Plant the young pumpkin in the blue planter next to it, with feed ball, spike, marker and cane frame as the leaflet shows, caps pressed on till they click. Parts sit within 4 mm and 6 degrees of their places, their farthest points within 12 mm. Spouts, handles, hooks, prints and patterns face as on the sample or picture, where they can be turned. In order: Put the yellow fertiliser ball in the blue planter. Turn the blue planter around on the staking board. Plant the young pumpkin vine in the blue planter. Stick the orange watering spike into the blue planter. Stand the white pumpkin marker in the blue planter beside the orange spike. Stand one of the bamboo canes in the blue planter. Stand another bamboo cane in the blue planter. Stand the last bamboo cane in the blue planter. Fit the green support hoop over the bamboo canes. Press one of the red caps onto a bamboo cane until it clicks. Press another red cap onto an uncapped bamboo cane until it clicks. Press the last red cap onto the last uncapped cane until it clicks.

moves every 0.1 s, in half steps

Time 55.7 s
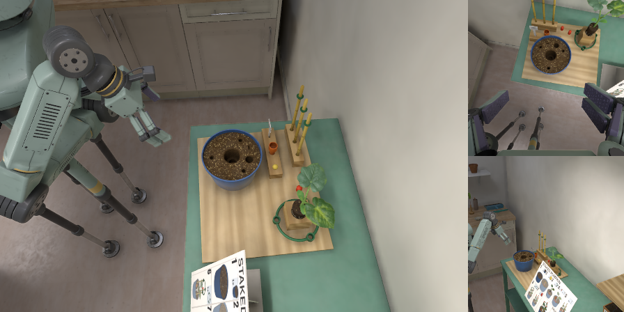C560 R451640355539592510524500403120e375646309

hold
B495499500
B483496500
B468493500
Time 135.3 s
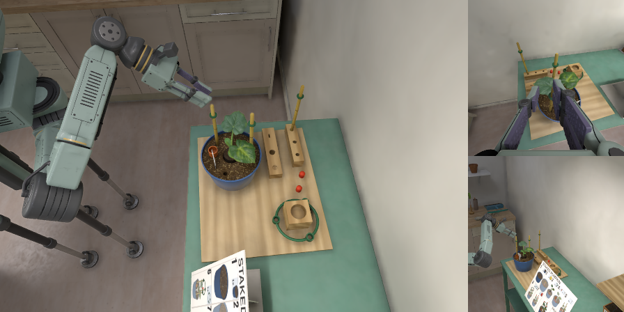C560 R476641377577562487483500401024e400640306

R558474561e560462554
R581490555499500498500
R594506541
R598514531
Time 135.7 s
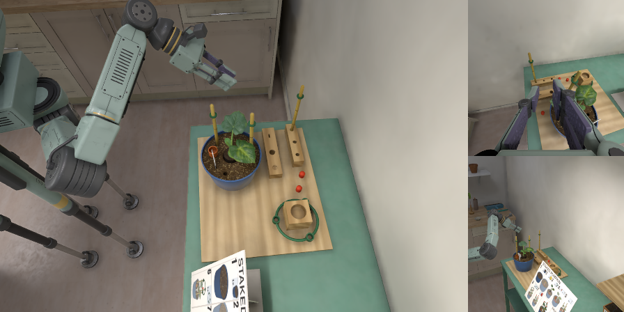C560 R494640387577562486483499402024e413634317

R599516529
R599518527
R596520526
R594524526
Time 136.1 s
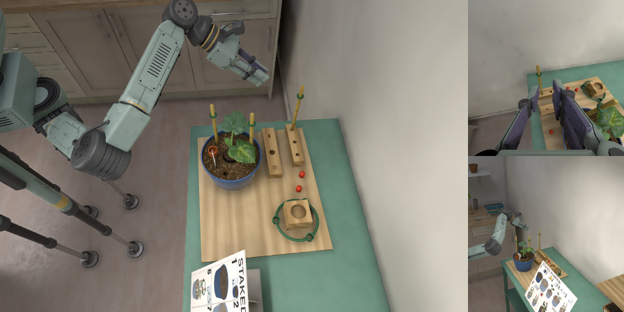C560 R515643394577562486483499402024e424634327

R587526524
R570526514
R547522506
R523512502
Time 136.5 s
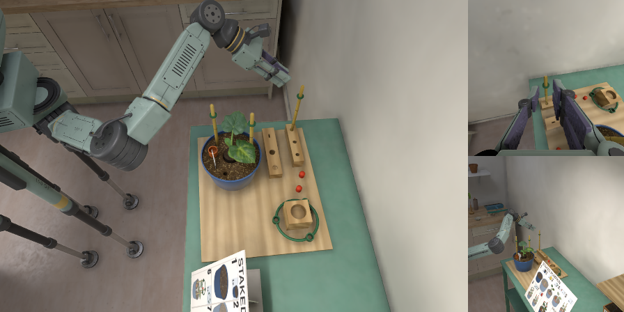C560 R529648397577562486483499401024e431637335

hold
R501502498
hold
hold
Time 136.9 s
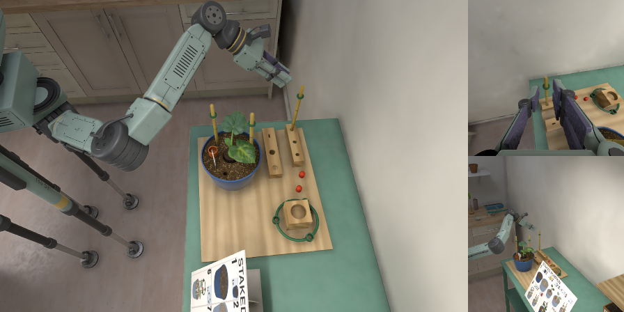C560 R529648397578561486483500401024e431638335

hold
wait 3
R514510498
R528522496
R540532493502500499500
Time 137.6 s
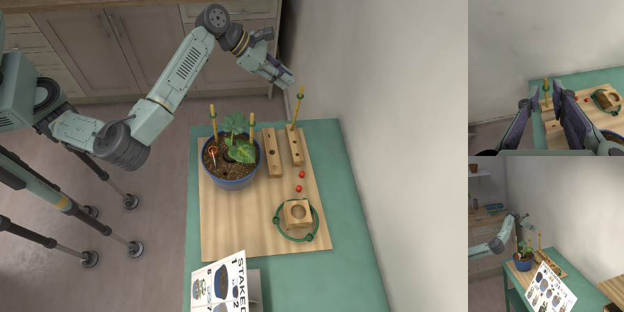C560 R532651396577562486483499401024e432639335

R542532495
R538530494
R532526495
R526520495
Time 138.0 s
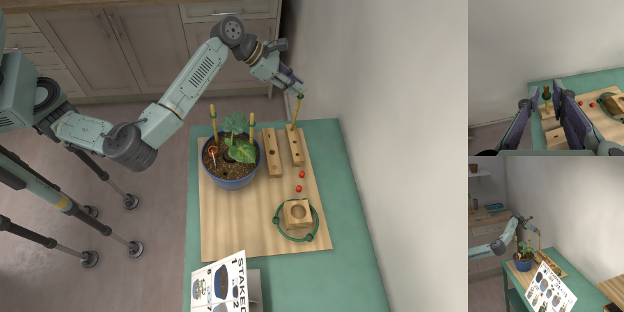C560 R541657395578562487483500401024e435643337

R518514497
R508508498
R502502499
hold
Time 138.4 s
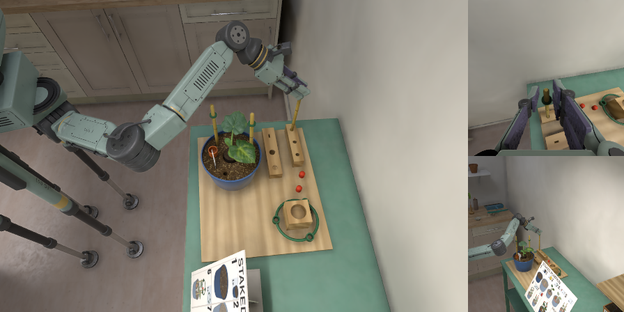C560 R543659394578561487483500401024e436645338

hold
R500500500500500500476
hold
hold
hold
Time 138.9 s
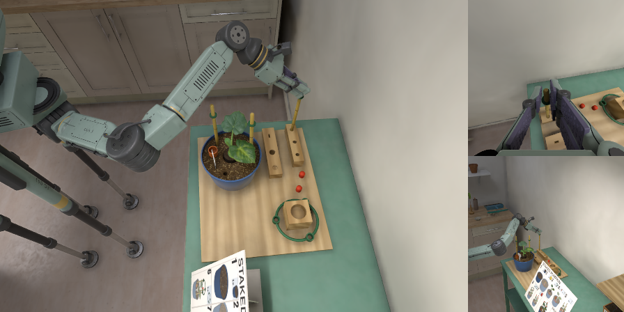C560 R543659394578561487483500401011e436645338

hold
hold
hold
hold
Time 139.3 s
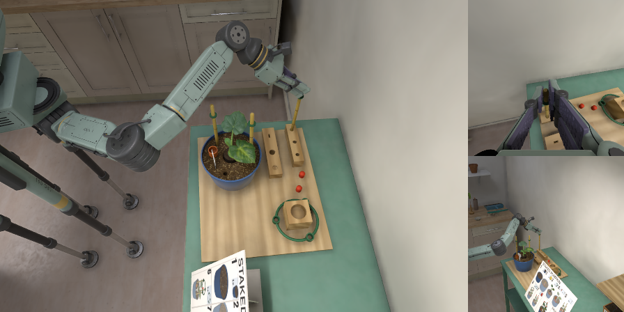C560 R543659394578561486483500401009e436645338

hold
hold
hold
hold
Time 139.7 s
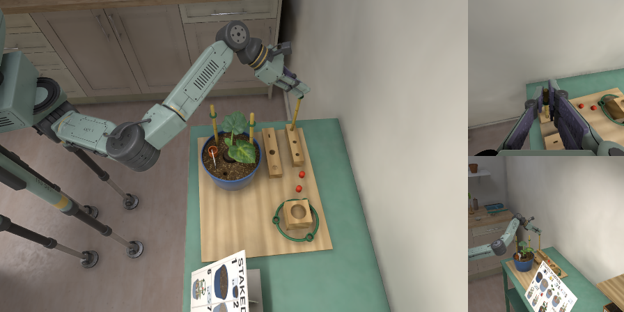C560 R543659394578561486483499401008e436644338

R501478502
R501454502
R501436504
R499430502
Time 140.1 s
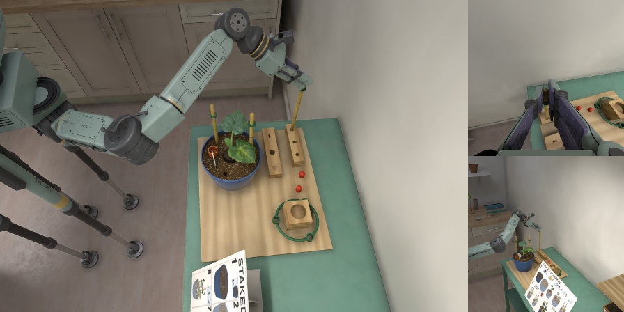C560 R543649395578562486483499401008e436641340

R489418497
R476410488e493474506
R457410481e491484496
R448418475e484482486
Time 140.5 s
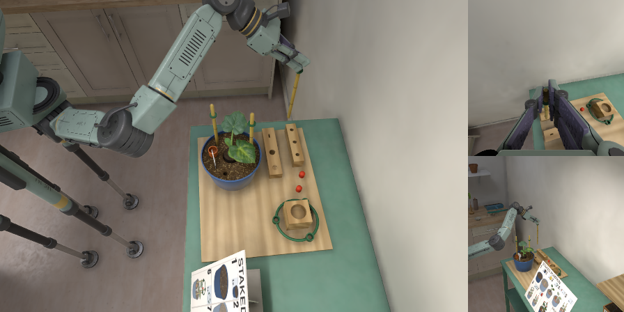C560 R536630392578561487483501401008e434635342

R440420471e483486484
R438424469e481484482
R435430466e473476478
R431432461500504500500
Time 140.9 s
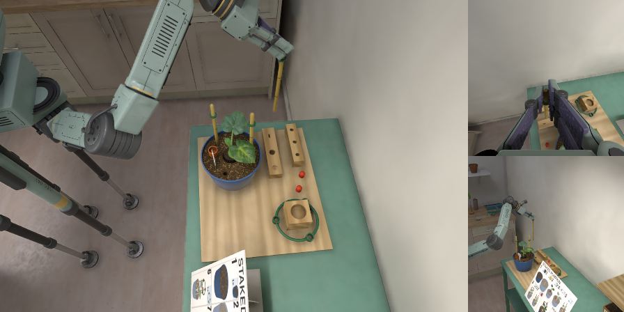C560 R522614385578561487483501401008e429631337

R425442454500506500500
R424454448500508500500
R424468442500508500500
R422478434502510499500
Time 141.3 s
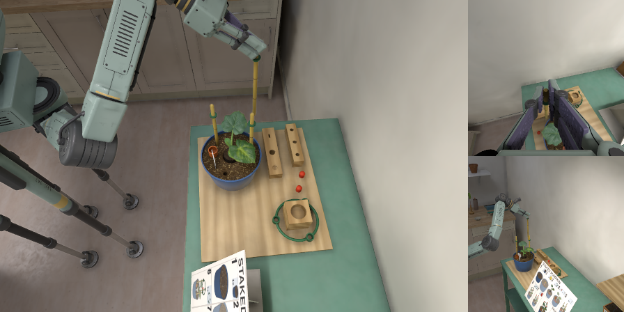C560 R505604373578560483478501402008e420626329

R426484427502510499500
R433492421500508500500e442504445
R441502414501506502500
R449514412502506499500
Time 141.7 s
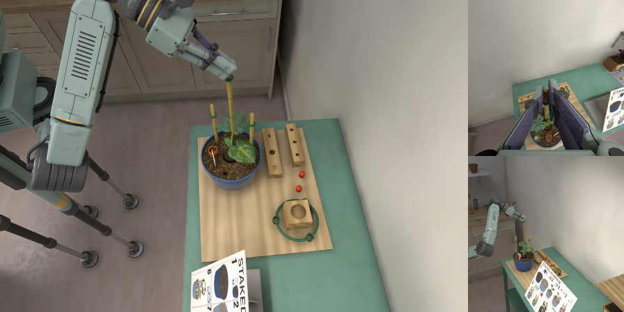C560 R491603356577560480473503404008e408628316

R460540422502506499500
R468566436e439542444
R483586461e446542453
R492590486e470548467
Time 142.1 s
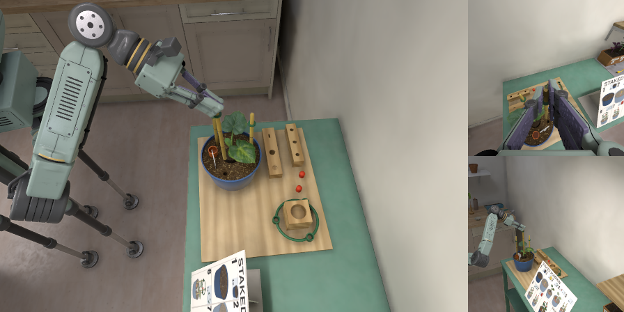C560 R485618344577560478471503404008e396638304

R499574498e490544480
R502554499
R500528500
hold
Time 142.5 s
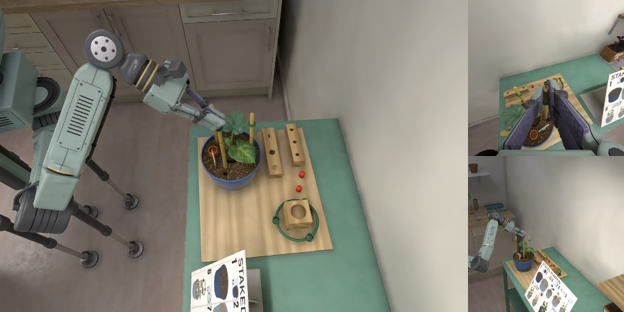C560 R486628345577560478471503404008e394645301

hold
hold
hold
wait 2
R501514498497502503500
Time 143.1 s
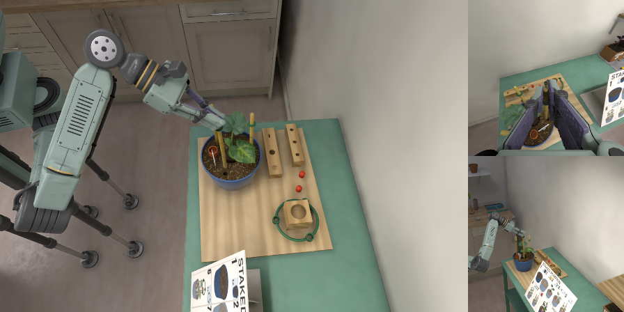C560 R486628344577560478471503404008e394645301

R503528497495502504500
R502528499
R499524498
R500518500
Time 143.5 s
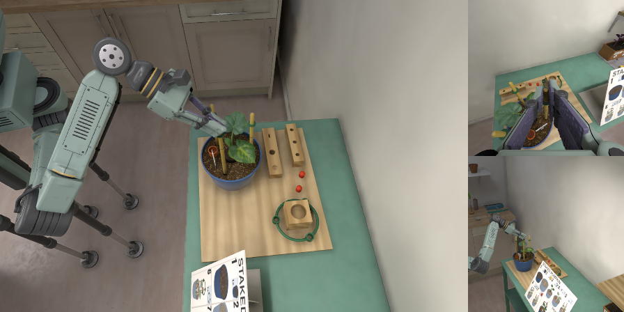C560 R486634344576561476470500405008e393647300

R500516500
R502514499501500502500
R502514499
R502514499501500502500
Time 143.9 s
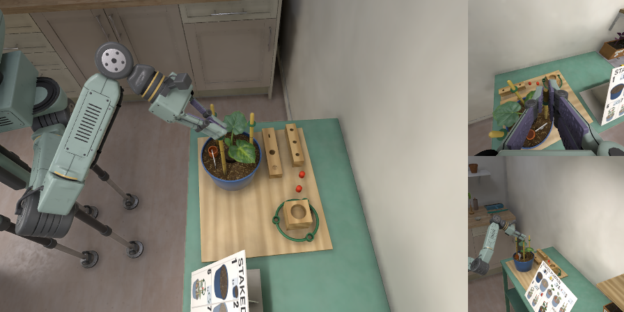C560 R486636344576561476470501405008e393649300

R504520501501500504500
R504526501
R504530501
R506526498
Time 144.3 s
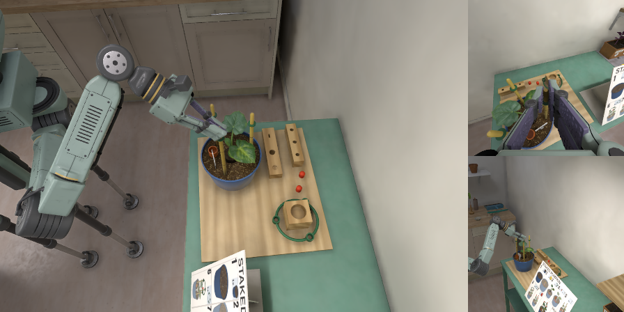C560 R486637344576561476470500405008e393650299

hold
R504518499
hold
R504518499
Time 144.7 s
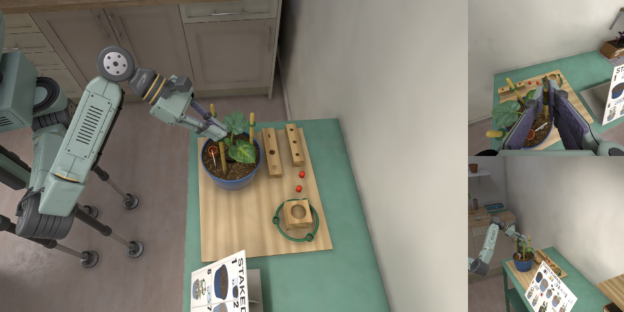C560 R486638344576561476470501405008e393650299

R504528501
R504538501
R504548499
R504552499
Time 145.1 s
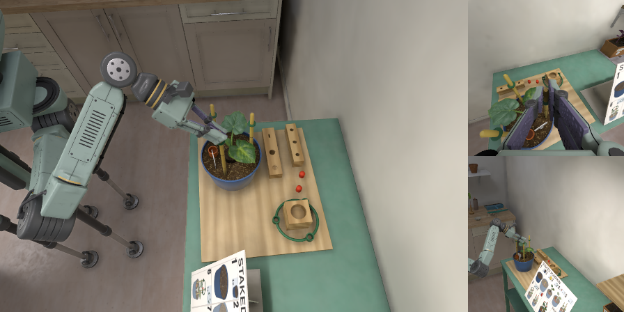C560 R486642344576561476470500405008e392653298

R504552499
R504550501
R506546500
R504540501
